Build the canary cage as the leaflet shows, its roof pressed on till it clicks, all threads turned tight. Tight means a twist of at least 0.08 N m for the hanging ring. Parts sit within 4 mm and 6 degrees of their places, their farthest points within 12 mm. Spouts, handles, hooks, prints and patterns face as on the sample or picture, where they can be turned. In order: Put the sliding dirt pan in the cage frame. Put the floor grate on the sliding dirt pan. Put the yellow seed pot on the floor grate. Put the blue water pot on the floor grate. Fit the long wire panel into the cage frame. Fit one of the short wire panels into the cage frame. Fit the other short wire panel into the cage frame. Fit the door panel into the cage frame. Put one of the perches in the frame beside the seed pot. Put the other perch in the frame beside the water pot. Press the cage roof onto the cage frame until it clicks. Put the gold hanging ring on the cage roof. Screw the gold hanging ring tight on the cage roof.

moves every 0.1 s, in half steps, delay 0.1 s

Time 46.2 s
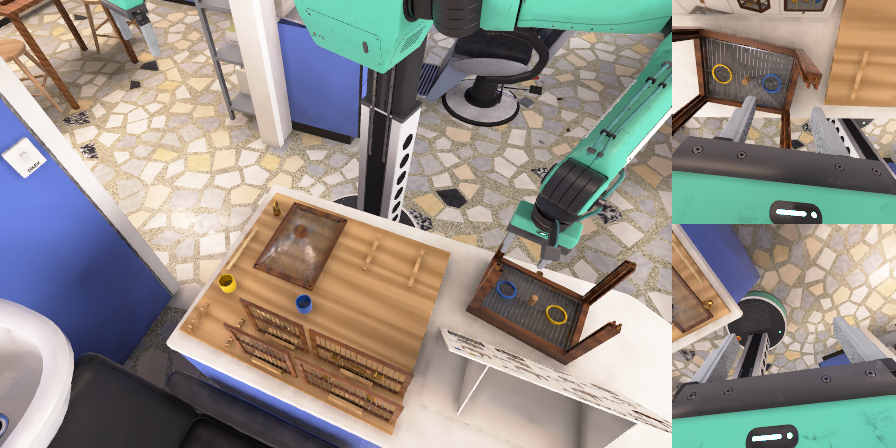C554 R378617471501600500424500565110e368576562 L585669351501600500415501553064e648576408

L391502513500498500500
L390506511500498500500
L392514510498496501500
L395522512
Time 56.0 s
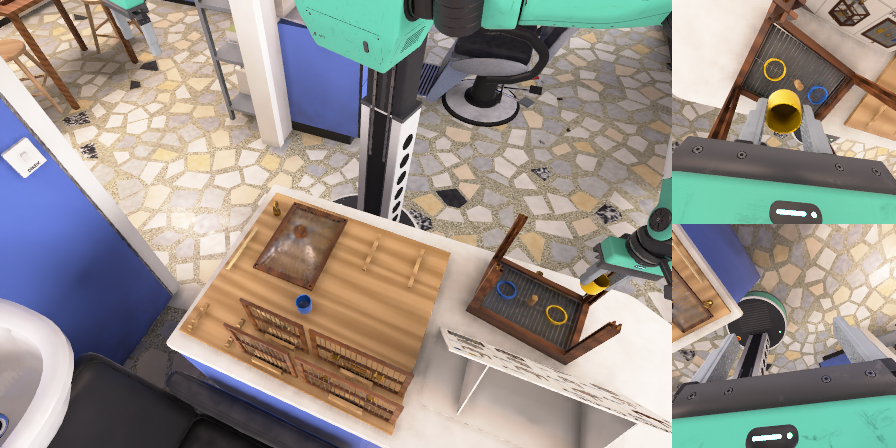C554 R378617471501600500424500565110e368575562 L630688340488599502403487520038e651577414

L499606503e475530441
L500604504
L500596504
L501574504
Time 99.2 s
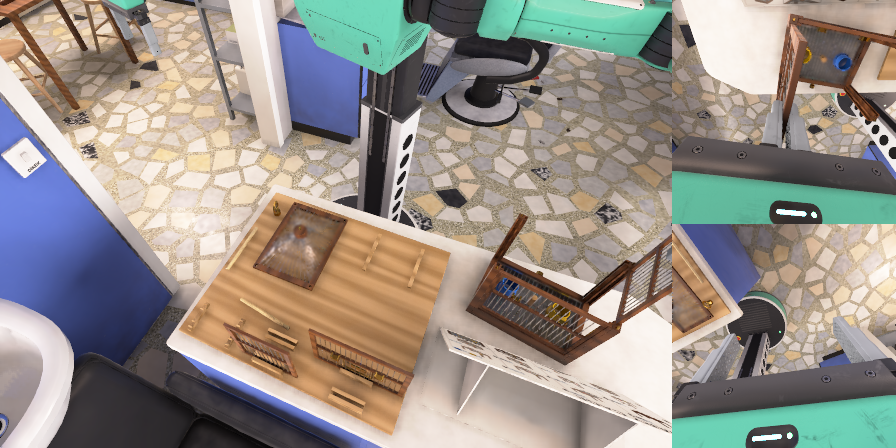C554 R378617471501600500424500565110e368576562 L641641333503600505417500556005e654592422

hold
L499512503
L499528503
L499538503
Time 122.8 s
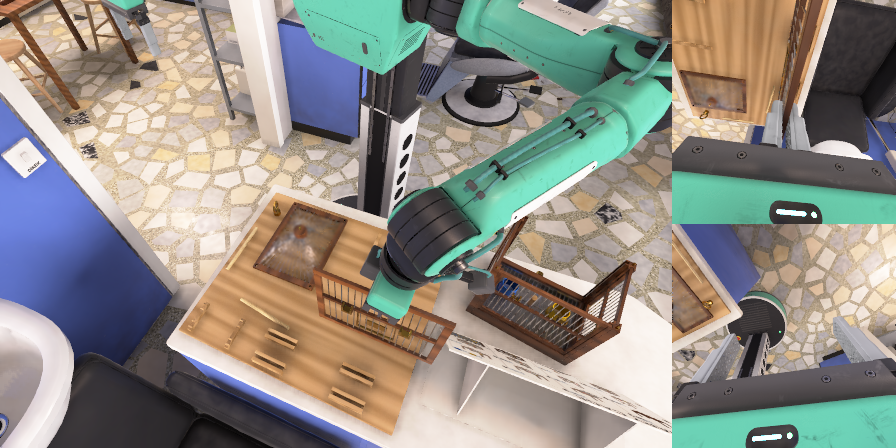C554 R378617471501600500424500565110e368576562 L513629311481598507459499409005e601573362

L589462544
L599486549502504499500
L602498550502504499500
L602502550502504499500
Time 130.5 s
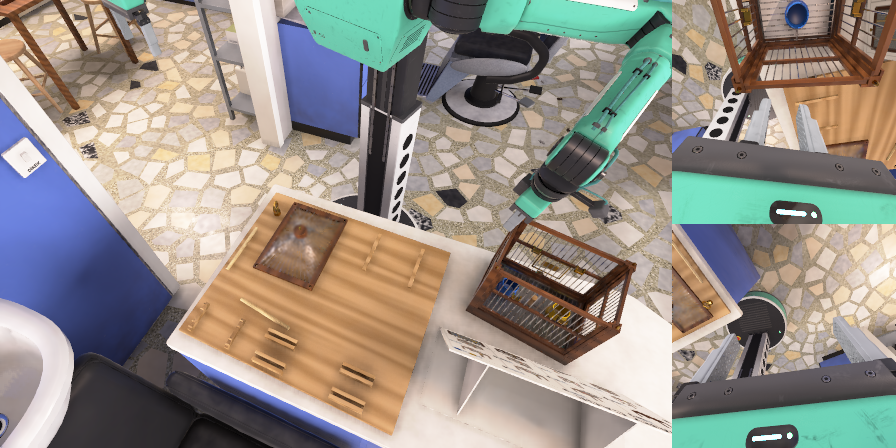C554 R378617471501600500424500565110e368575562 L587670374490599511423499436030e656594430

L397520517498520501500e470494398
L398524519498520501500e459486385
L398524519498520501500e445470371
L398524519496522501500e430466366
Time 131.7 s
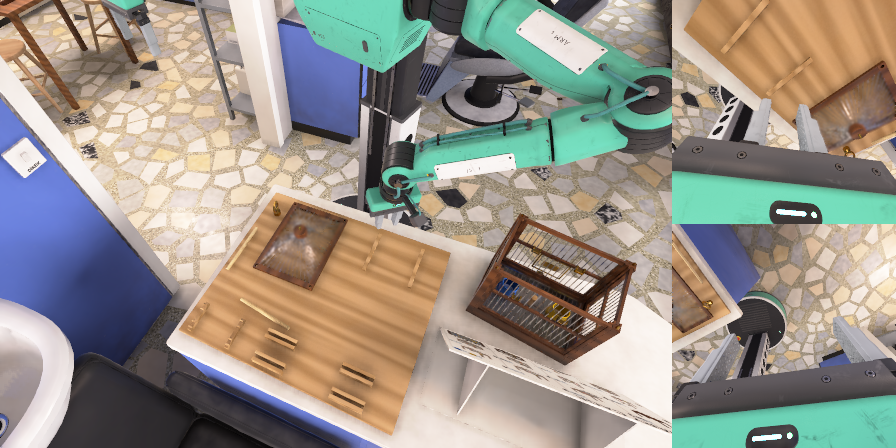C554 R378617471501600500424500565110e368575562 L519686384496600508402498478030e598590360

L398524519496522500500e362516456
L397524517496520501500e369516468
L399524516496520501500
L400522518498522501500
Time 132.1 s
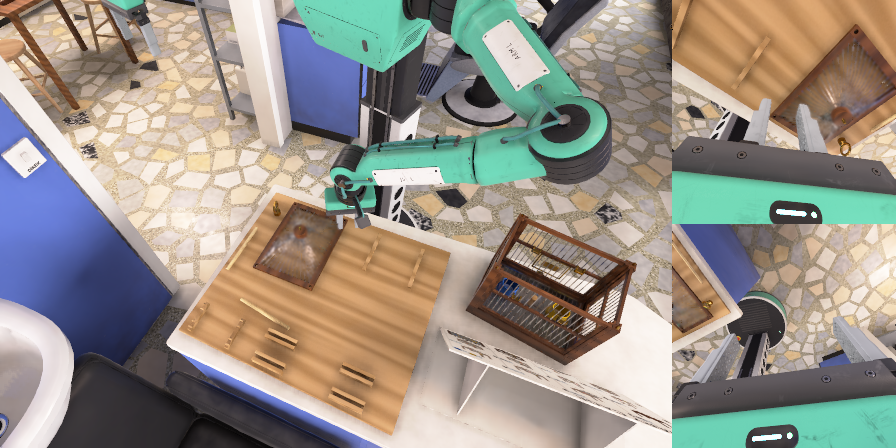C554 R378617471501600500424500565110e368575563 L496692388498600506400498494030e569594352

L400524518497520499500
L399524516496520500500e382522506
L397524517496522501500e385520513
L396524515496522501500e388520521
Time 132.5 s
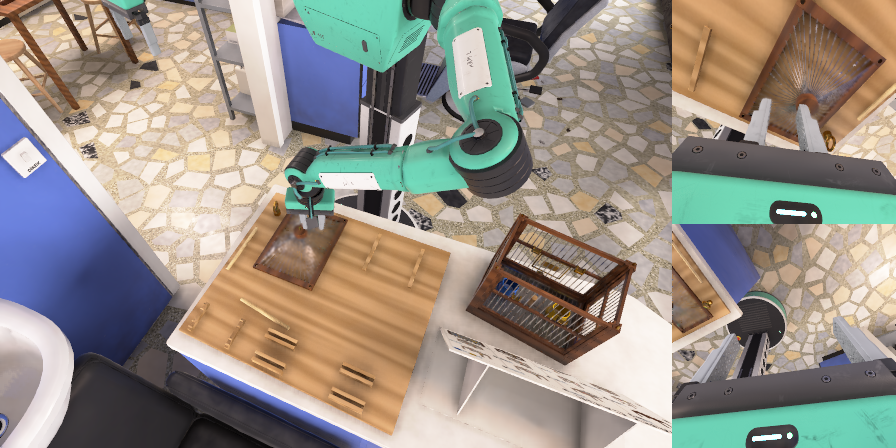C554 R378617471501600500424500565110e368575563 L474697391500600504400499510030e544598353

L399526516496520501500e393524528
L402530518496520501500e399528534
L403536517498520501500e404534540
L403540515498520501500e409540547
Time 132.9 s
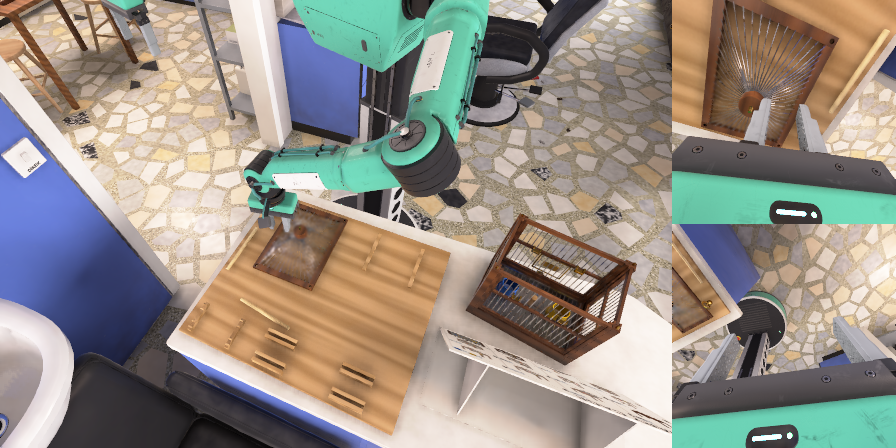C554 R378617471501600500424500565110e368575563 L451704395500600502403500525030e522604360

L409542515497518503500e417542550
L417542514497518503500e426538551
L435534511497514503500
L455524507499510503500
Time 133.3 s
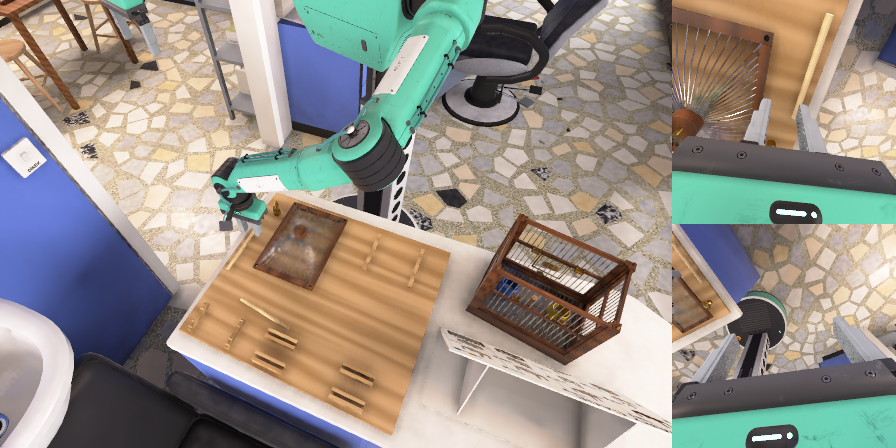C554 R378617471501600500424500565110e368575563 L431713398500600501408500538030e506612371

L479510502
hold
L504498499498500501500
hold
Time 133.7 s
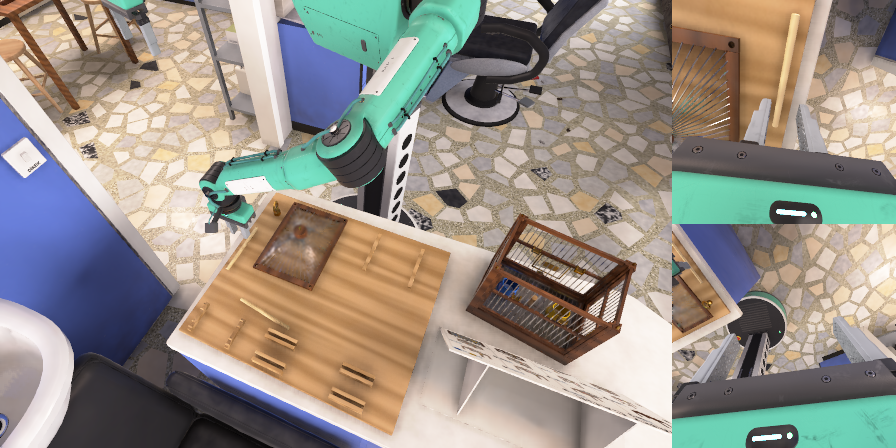C554 R378617471501600500424500565110e368575563 L427715399499600500409499541030e504614373

L503502501
L504518500
L508534499
L508544499
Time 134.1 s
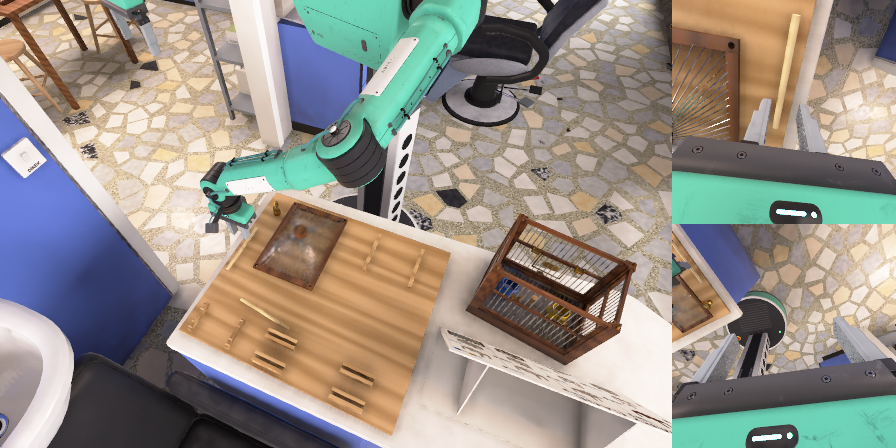C554 R378617471501600500424501565110e368575563 L427718399500600500409500541030e504616374

L506544500500500500500
L504536500e488522518
L503524501
L503512501
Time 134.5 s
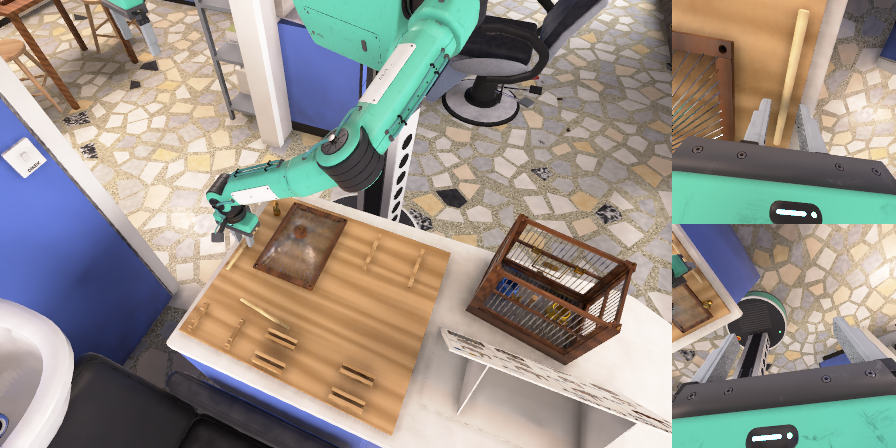C554 R378617471501600500424500565110e368575563 L428727398500600500409500541030e502621377

hold
hold
L502496499500500500497
hold
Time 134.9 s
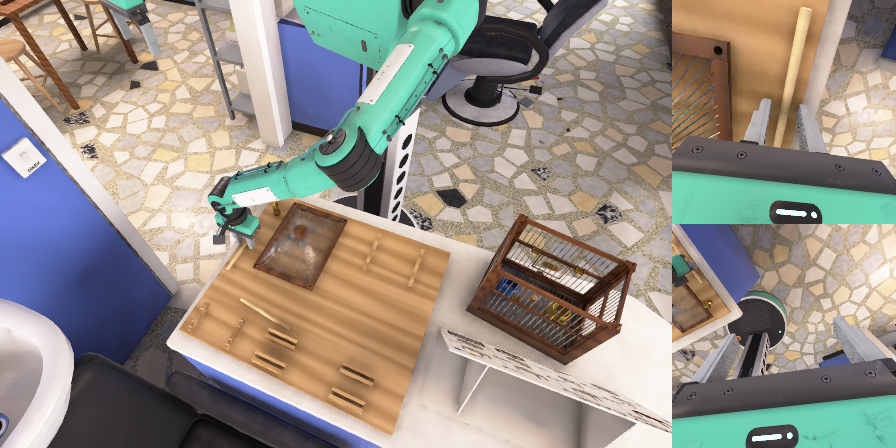C554 R378617471501600500424501565110e368575563 L428728398500600500409500541028e502621377

hold
L503498501500500500473
hold
hold
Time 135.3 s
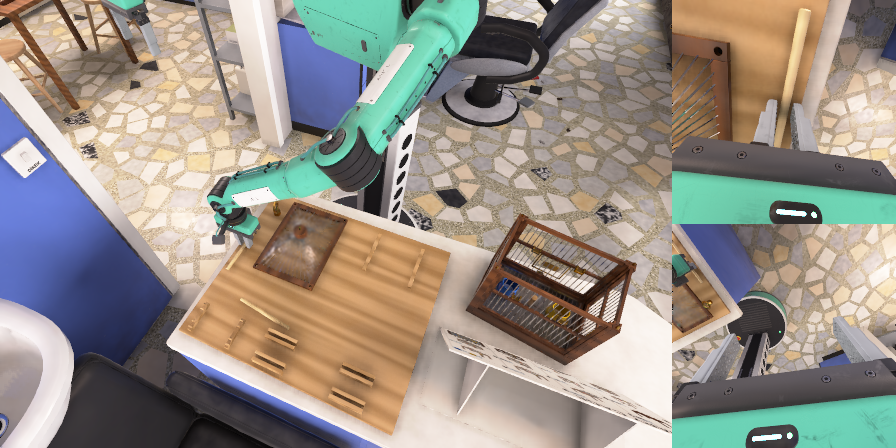C554 R378617471501600500424501565110e368575563 L427728398500600500409500541009e502621377

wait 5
L504498499
hold
hold
hold
L510478498
L520454496
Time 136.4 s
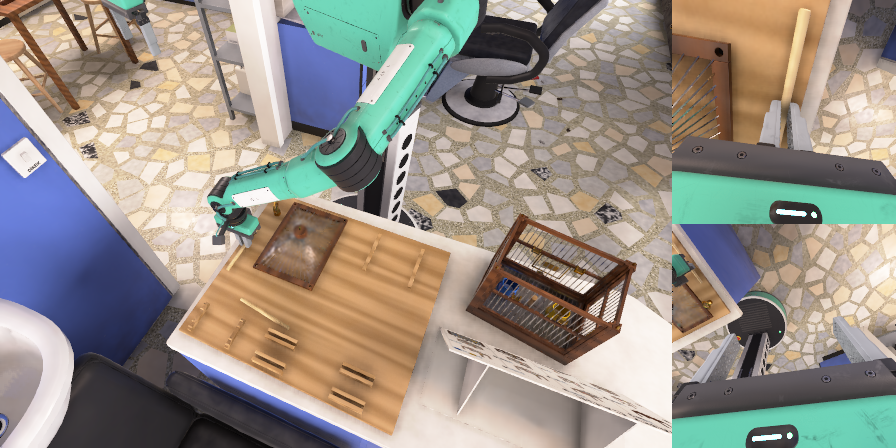C554 R378617471501600500424501565110e368575563 L428727398500600500409500541009e503620376

L545440489
L571436483500498500500e556448446
L588434478e568444443
L594436478500498500500e576444446
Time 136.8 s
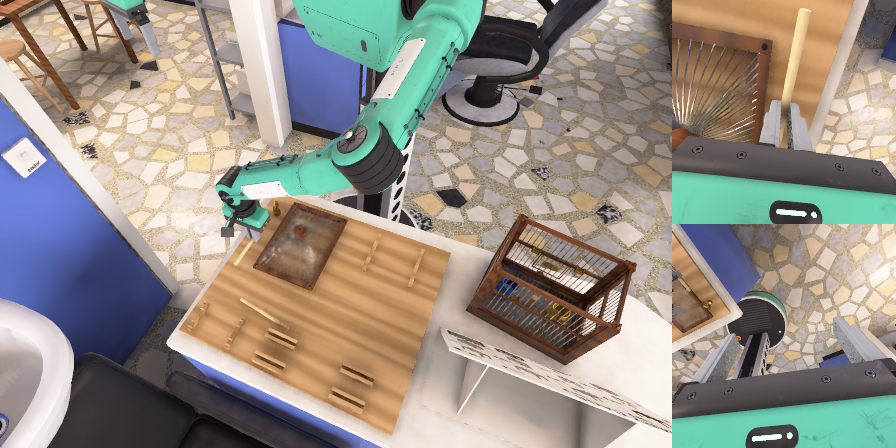C554 R378617471501600500424501565110e368575563 L443711394499600499408500540009e515609365

L596440477
L598444476501498497500
L600452475501498497500
L604460474500496500500e596462471
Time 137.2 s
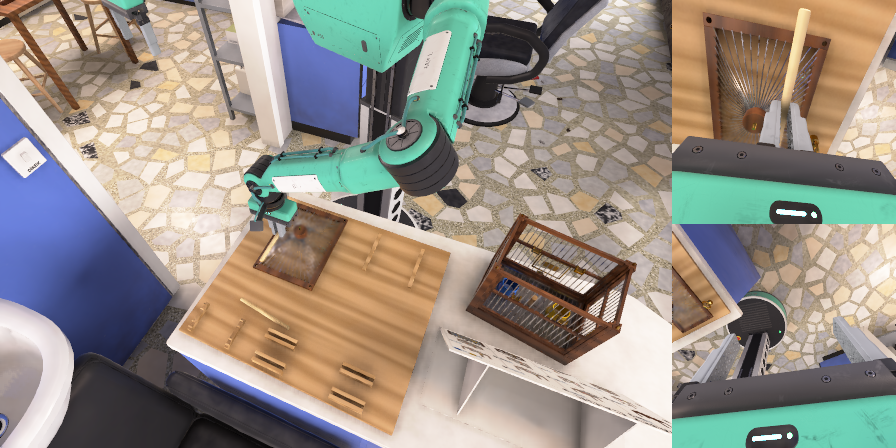C554 R378617471501600500424501565110e368575563 L461701390499600499408500539009e534599355

L608466474e596460477
L610468474
L607470472501498497500
L606470473
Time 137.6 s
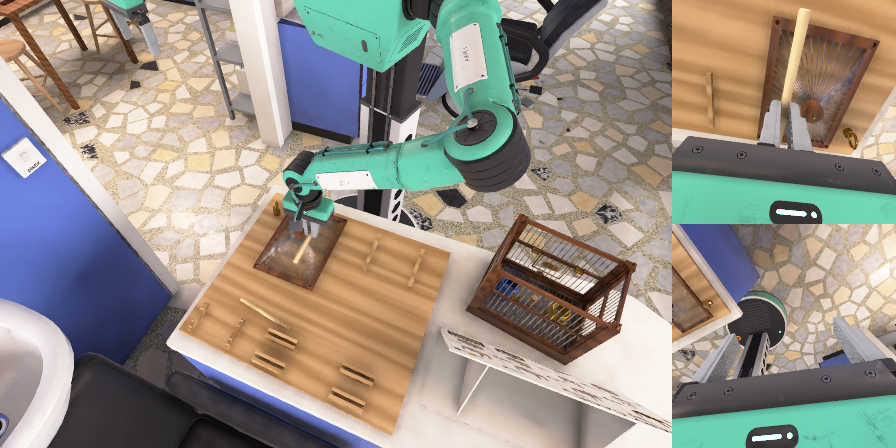C554 R378617471501600500424501565110e368575563 L484694384499600499407500537009e557592352

L606470473500498500500
L606472475500498500500
L606472475500498500500e629492526
L606472475499498498500e628494535
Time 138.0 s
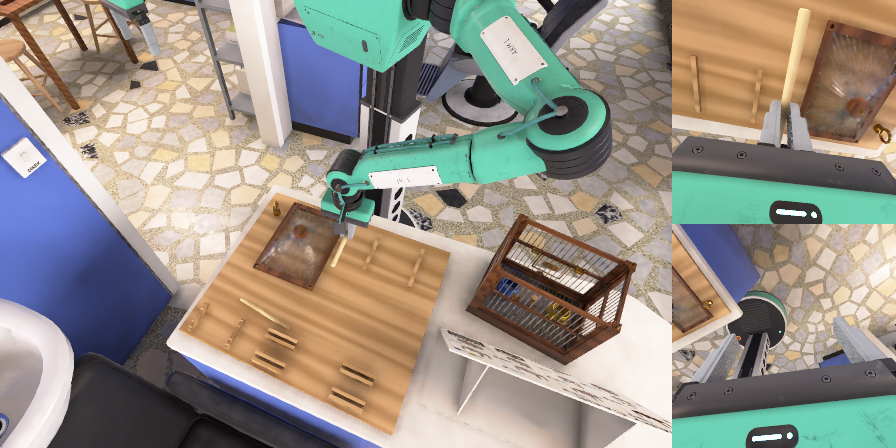C554 R378617471501600500424501565110e368575563 L506688378499600499407499536009e585588355

L607470472499496498500
L606470473
L604470474500498500500
L604470476500498500500
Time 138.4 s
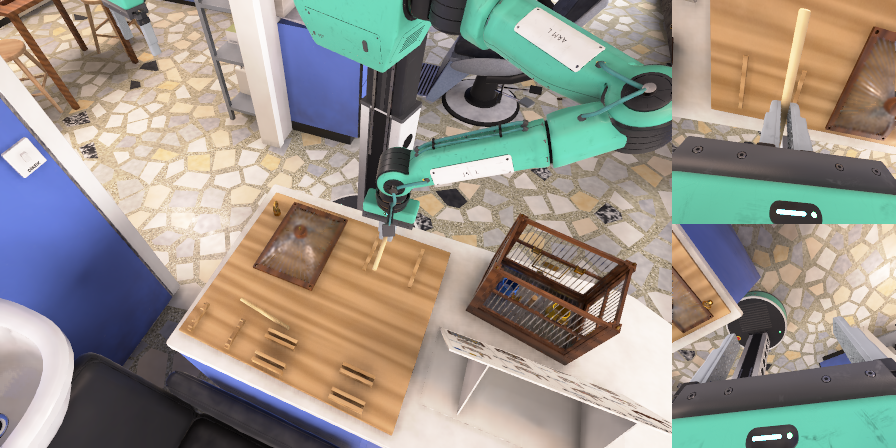C554 R378617471501600500424500565110e368575563 L532681371499600499406499534009e613586368

L604470476
L606470473499498498500
L606470473
L604472474500496500500
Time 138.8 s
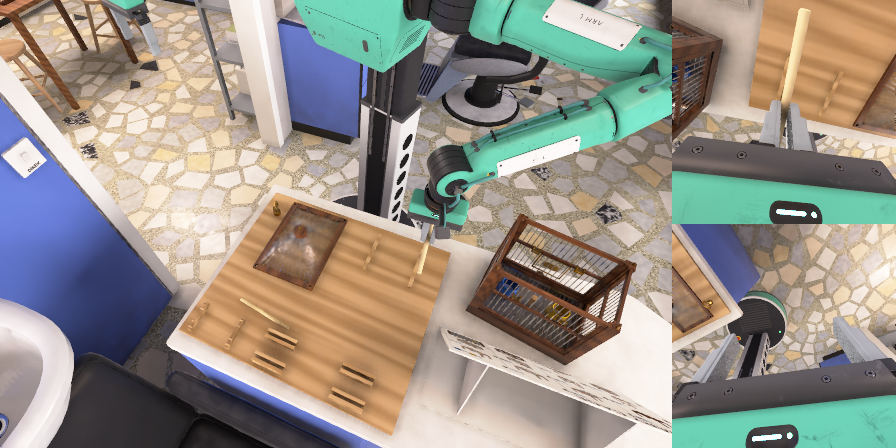C554 R378617471501600500424500565110e368575562 L552676366499600499406500533009e636587389

L604472474
L604472474499498498500
L604476476499498498500
L606482473
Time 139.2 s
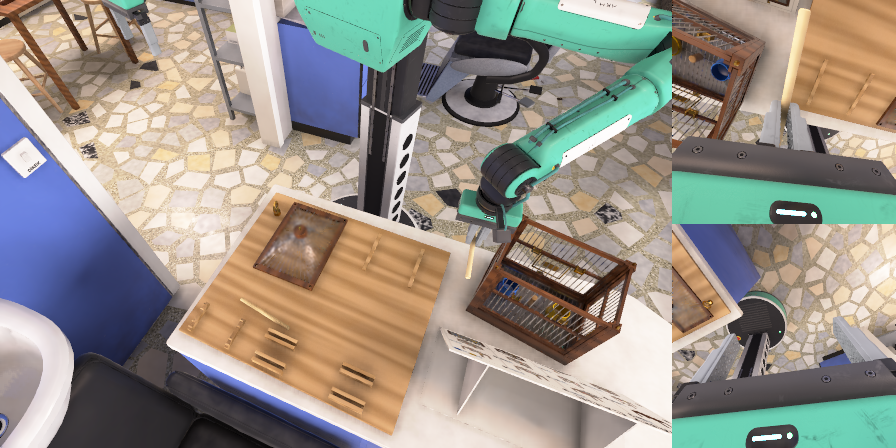C554 R378617471501600500424500565110e368575562 L577670360499600500405499531009e649588410

L607488472500498500500e529504572
L607492472e523504564
L608496474499496498500e518504555
L608498474e514498546
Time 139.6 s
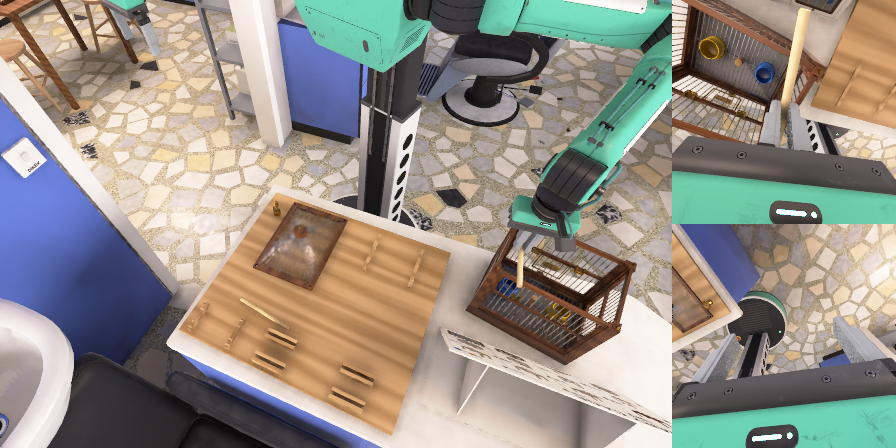C554 R378617471501600500424500565110e368575562 L598669354499600500404499529009e655589424

L607498472e510496537
L608500474500498500500e507498528
L600504475e504506522
L586510479499498498500
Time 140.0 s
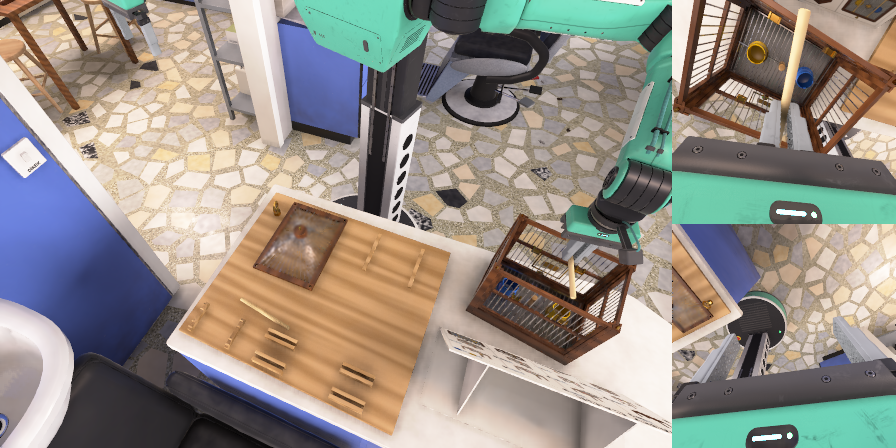C554 R378617471501600500424500565110e368575562 L621669349499600500404499528009e656589431

L555524487499498498500
L526532496
L509522501
hold
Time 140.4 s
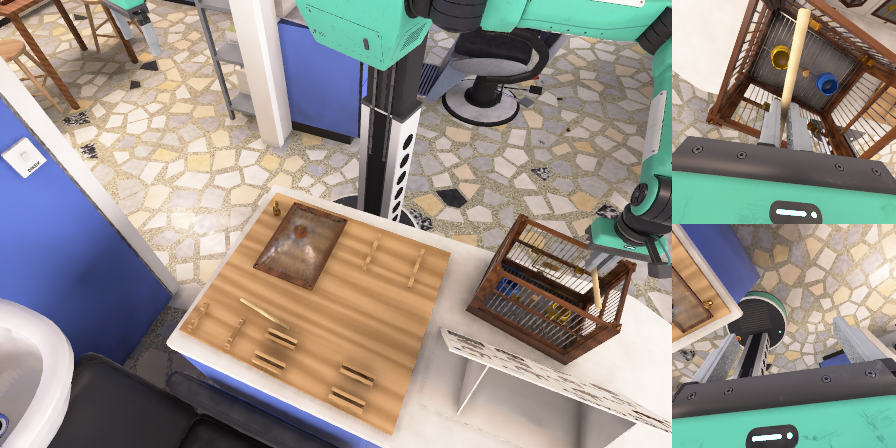C554 R378617471501600500424500565110e368574562 L629675346500600500404500527009e656589430

hold
hold
hold
hold
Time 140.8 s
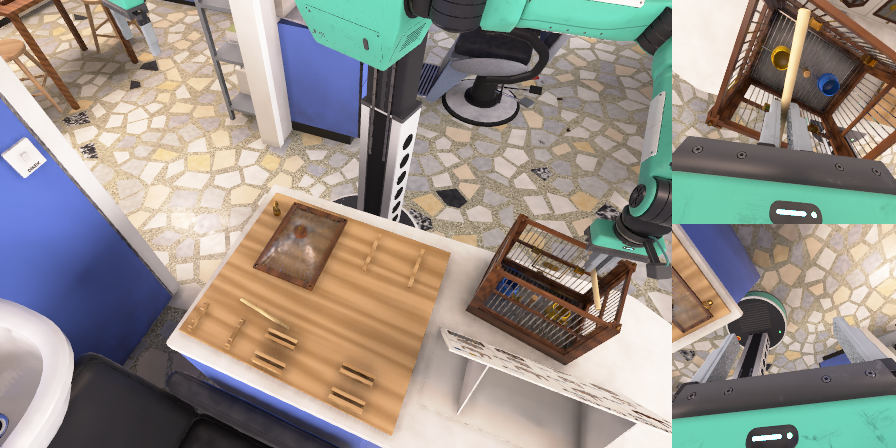C554 R378617471501600500424500565110e368574562 L629675347500600500404500527009e656589430

L499498503
L496498501
L497498503
hold
hold
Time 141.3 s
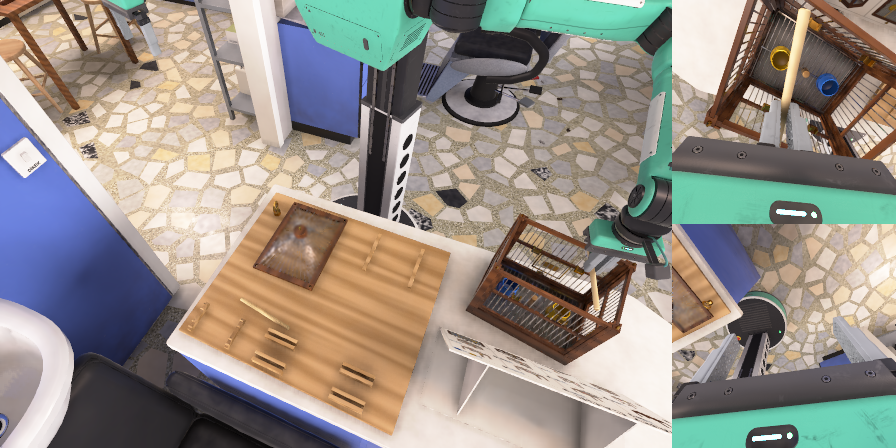C554 R378617471501600500424500565110e368574562 L628675347500600500404500527009e656589430

hold
L498512501
L497526497501502497500
L497534497501504497500e495504476
L500534500502506499500e496510484
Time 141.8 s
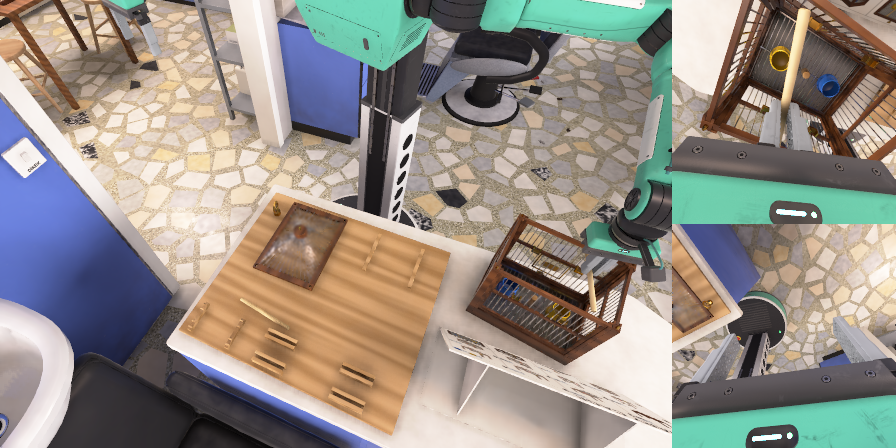C554 R378617471501600500424500565110e368575562 L628679346501600500404501528009e655589427

L503530501500514500500
L505526502498522501500
L506530504500528500500
L505530502500530500500
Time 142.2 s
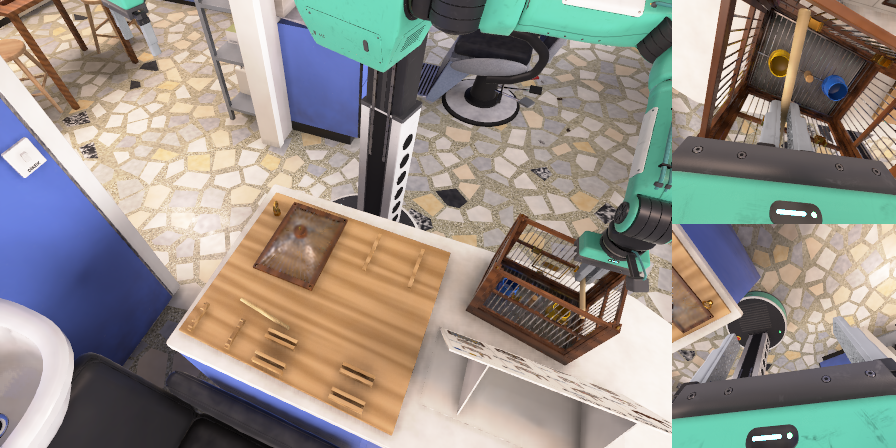C554 R378617471501600500424500565110e368575562 L629686346501600501408500540009e655590424

L502524499500526500500
L502518499500518500500
L503516501500510500500
L501514504
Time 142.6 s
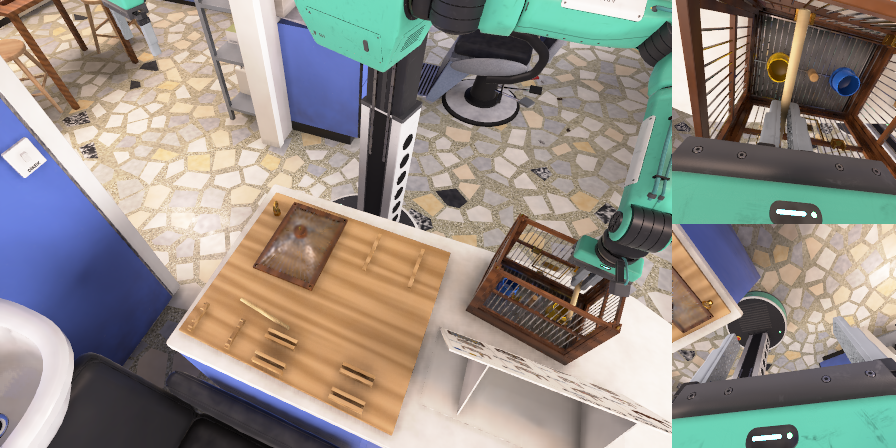C554 R378617471501600500424500565110e368575562 L629692345501600501416500555009e654590421

L500512504498502501500
L501514502
L501514502e497508493
L499512503e497508493
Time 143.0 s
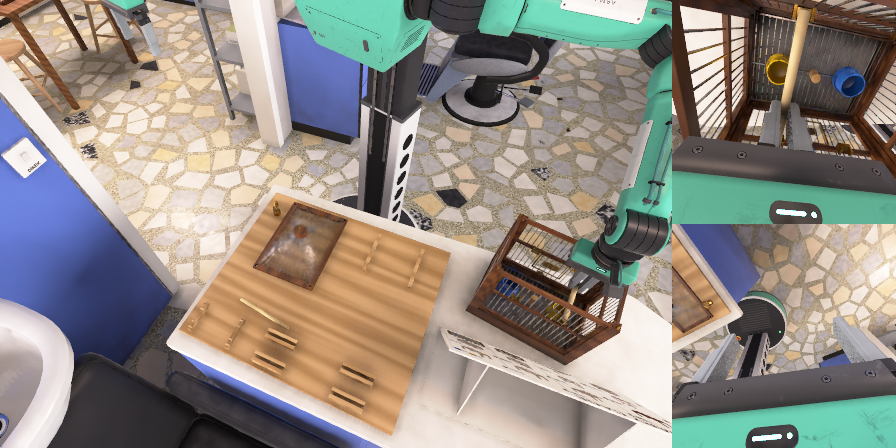C554 R378617471501600500424500565110e368575562 L629695345501600500417500556009e653591420

L499506503e498504494
L501502504e499502496
hold
hold
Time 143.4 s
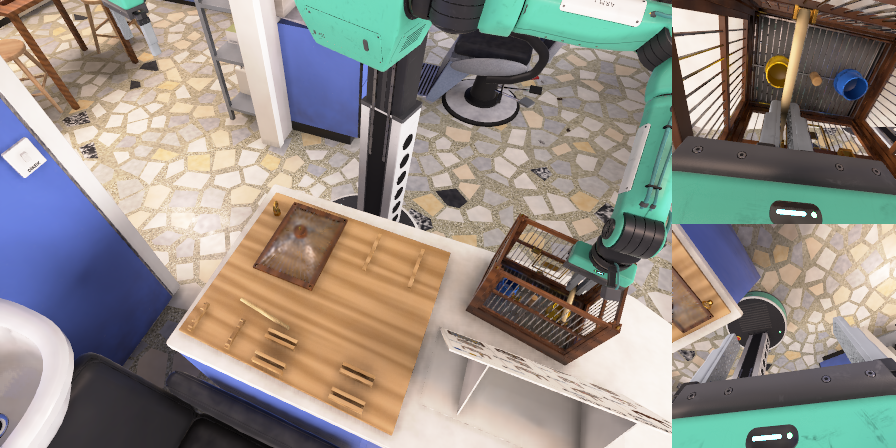C554 R378617471501600500424500565110e368575562 L629696345501600500417501556009e653591420

L501500502502500499519
L501494502
L501476502
L499452503
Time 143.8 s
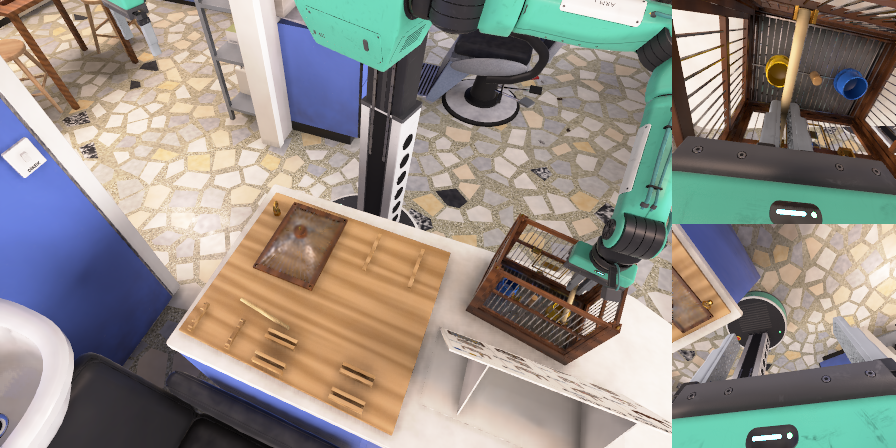C554 R378617471501600500424500565110e368575562 L629694345501600501417500556009e653591420

L500424504
L495406504498502501505e511494539
L480404504500504500500e509492529
Re499502498 L460416501500510500500e504492509
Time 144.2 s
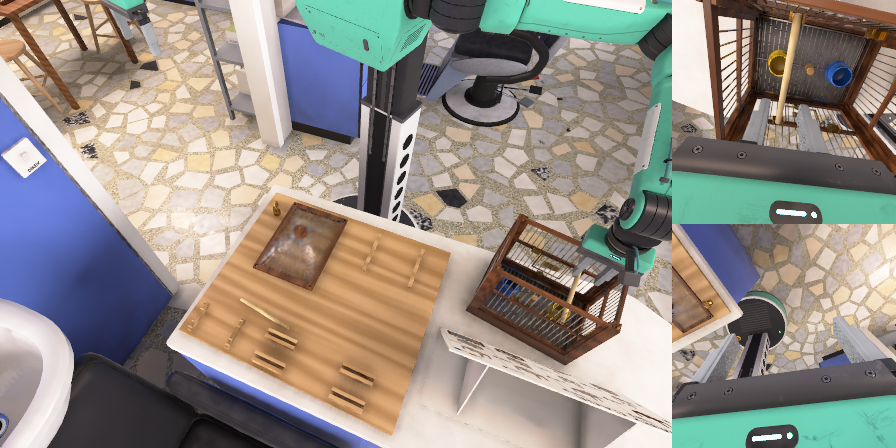C554 R378617471501600500424500565110e368575562 L627677346501600500418500557032e656589427

L431446499500518500500e497494486
L406472496500522500500e489496461
L394494499502526499500e486498448
L390496500500528500500e481498441
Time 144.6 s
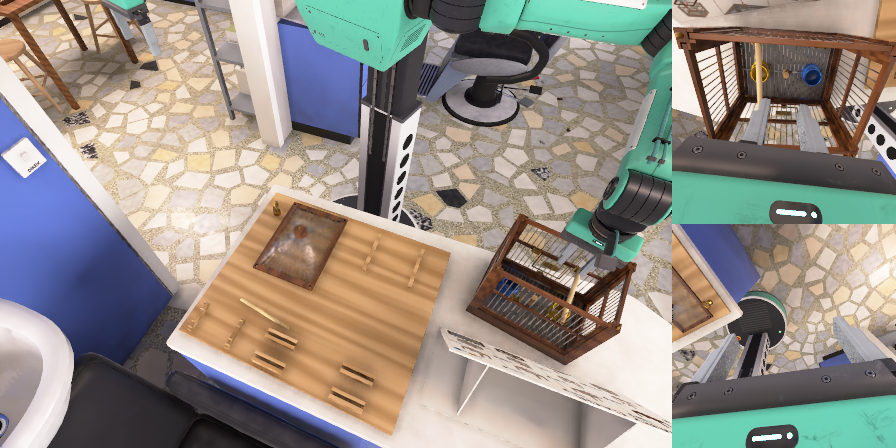C554 R378617471501600500424500565110e368575562 L606669345502600501430501571032e654588421

L391498502500526500500e478502438
L391498502501526502500
L393502502501528502500
L391506502500528500500
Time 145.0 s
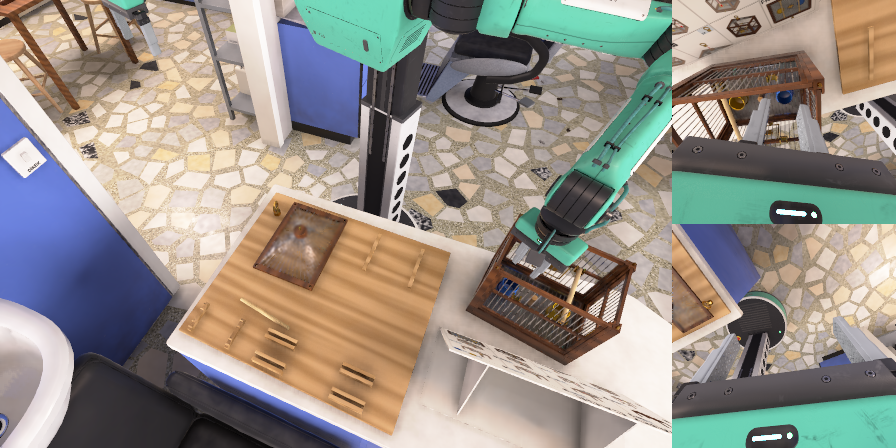C554 R378617471501600500424500565110e368575562 L586669344501600501443500582032e648587407

L393512502498526501500
L395522501499524503500
L397530502501526502500
L399534501500526500500
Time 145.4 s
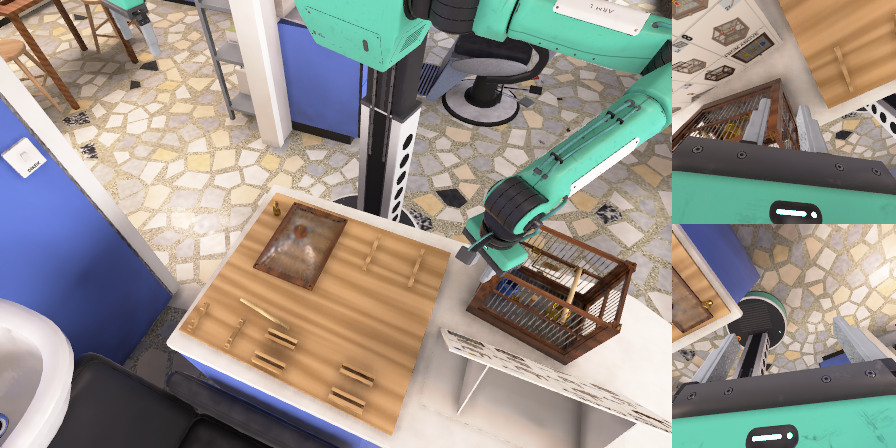C554 R378617471501600500424500565110e368575562 L562674344501600500460500592032e637586389

L399536501500524500500
L399534501501524502500
L399534501501526502500e412506425
L401536500498526501500e405506430
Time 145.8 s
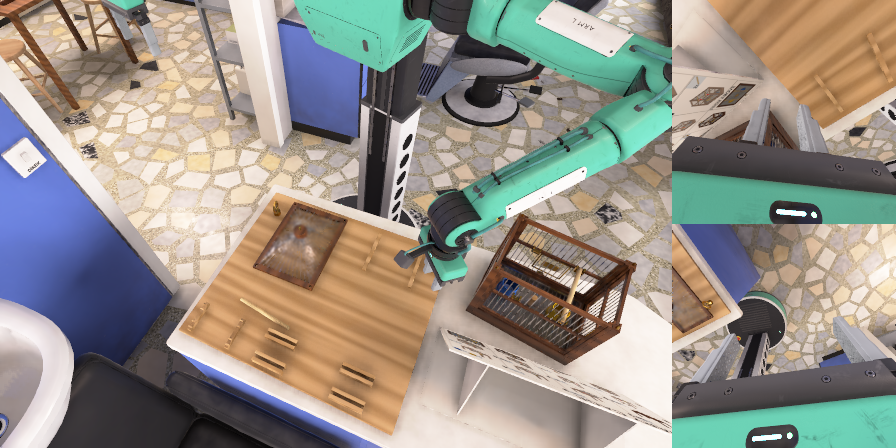C554 R378617471501600500424500565110e368575562 L540682344501600501478500598032e619587372

L399534499498524501500e399508435
L399536501501524502500e395514443
L399536501501526502500e397516451
L399536501499526503500
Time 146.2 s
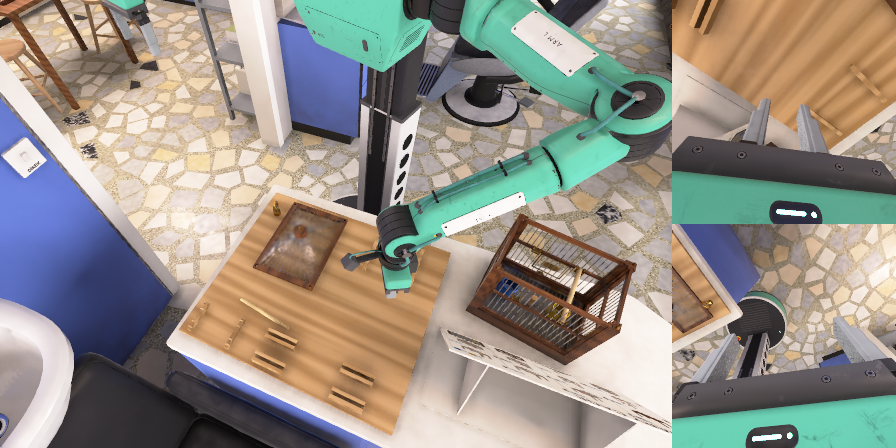C554 R378617471501600500424500565110e368575563 L518691343501600500497500600032e597590359

L399534501498524501500
L401534500500524500500
L399536499500526500500
L401536500499526503500e389528486
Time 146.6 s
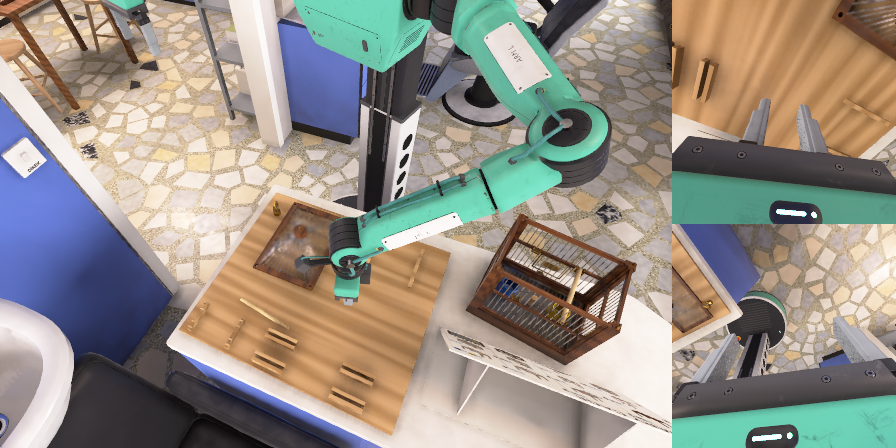C554 R378617471501600500424500565110e368575563 L496699343501600500516500599032e575596353

L401534500499524503500
L401534500498524501500
L401536500500526500500
L400536499501526502500
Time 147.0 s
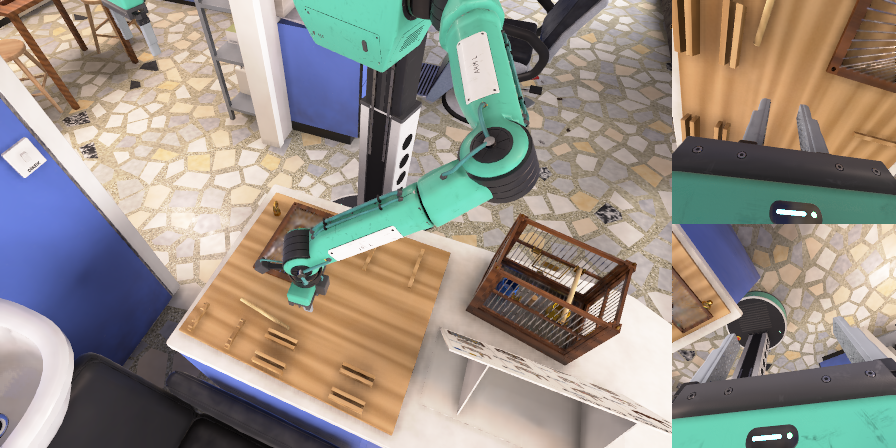C554 R378617471501600500424500565110e368575563 L474707343501600500534500594032e552603353

L403534500499524503500
L410532501498522501500e399536527
L429524500498518501500e418528526
L451516500499512503500e444524522
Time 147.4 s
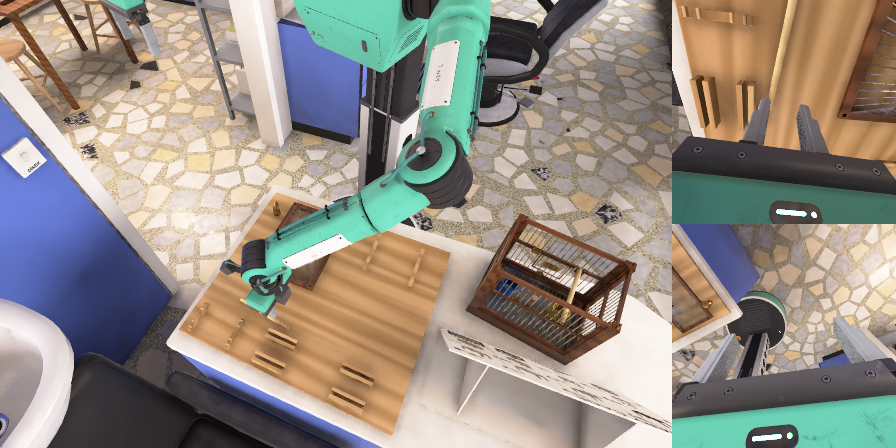C554 R378617471501600500424500565110e368575563 L455714342501600500549500587032e532610358

L478506498499506503500
L496502500
hold
L504498500
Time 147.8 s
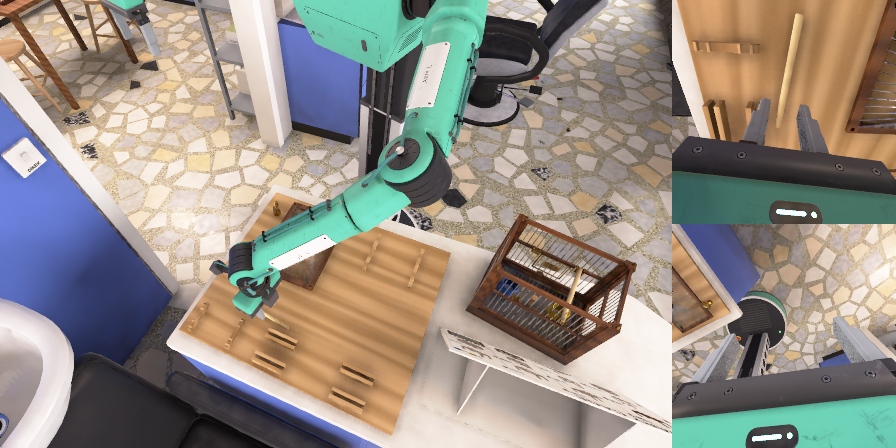C554 R378617471501600500424500565110e368575563 L451715342500600499552500586032e529612360

hold
hold
L504498500
L506498500
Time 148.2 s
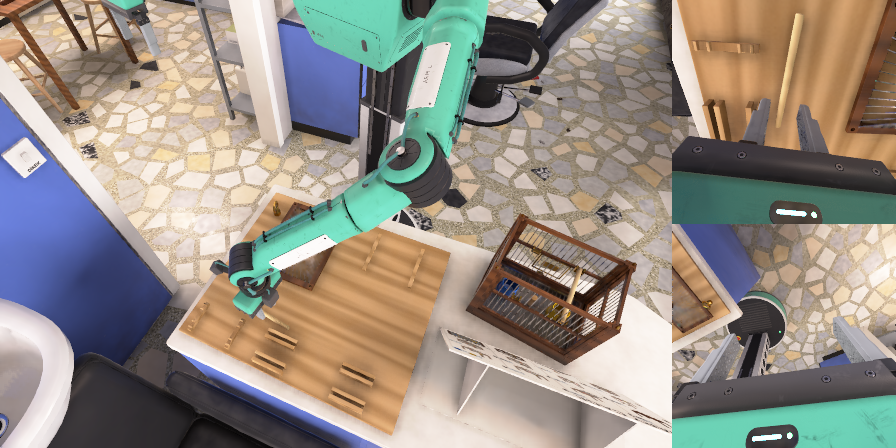C554 R378617471501600500424501565110e368575563 L451715342500600499552501586032e529612360

hold
hold
hold
L501518502
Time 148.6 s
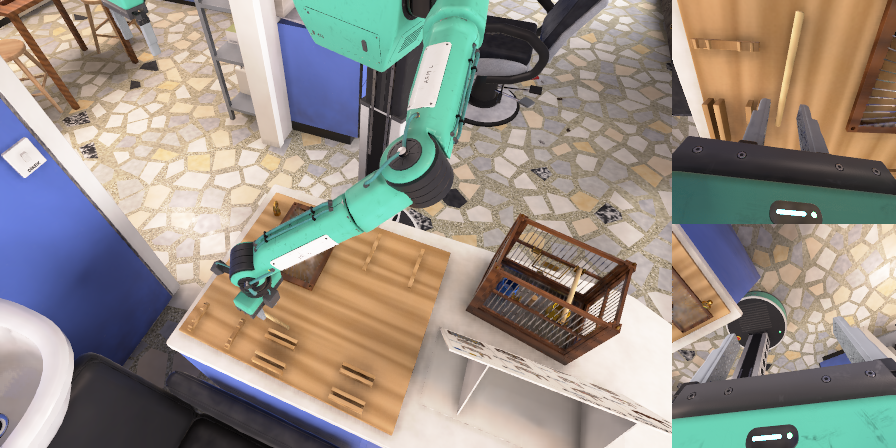C554 R378617471501600500424500565110e368575563 L452715342500600499552501586032e530612359

L499536503502500499500
L501546502
L500544500
L502536499
